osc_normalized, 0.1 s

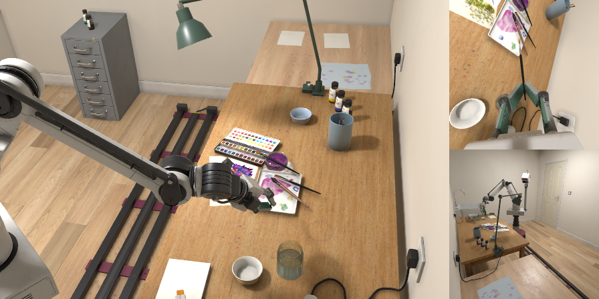R 694 -484 926, 68 -4 -73, 71 -24 67, 4. Base. Camera 5 -1179 1883, 49 62 -61, 76 -65 -5

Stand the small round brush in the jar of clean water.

[-0.051, -0.104, 0.090, -0.175, 0.059, 0.058, 1.00, 0.000, 0.000, 0.000]
